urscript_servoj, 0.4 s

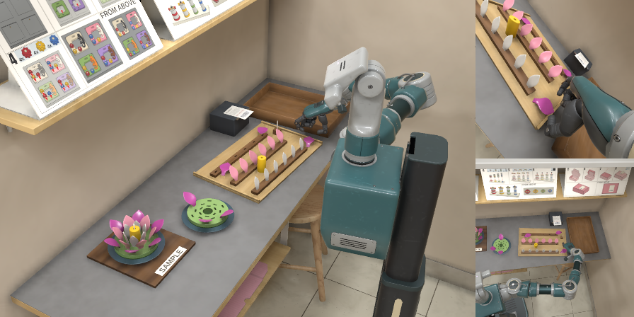R joints 77 115 -102 80 144 -44 -74, 272 -656 45, 9 -1 -100, 98 16 8, 29, tips 16 17 107, 16 78 107, 6 43 74, -10 40 66, -21 39 60. Torso joints 650. Base. Camera -10 1113 1125, 25 -79 -56, -95 -30 0
servoj([1.3389, 2.0149, -1.7869, 1.3942, 2.5085, -0.7661, -1.2862])
rq_move(178)
set_thumb([0.016, 0.017, 0.107])
set_index([0.016, 0.078, 0.107])
set_middle([0.006, 0.043, 0.074])
set_ring([-0.010, 0.040, 0.066])
set_little([-0.021, 0.039, 0.060])
set_torso([0.650])
set_base([0.000, 0.000, 0.0000])

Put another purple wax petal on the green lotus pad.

servoj([1.3117, 2.0127, -1.7754, 1.4171, 2.4862, -0.7285, -1.2509])
set_thumb([0.016, 0.016, 0.106])
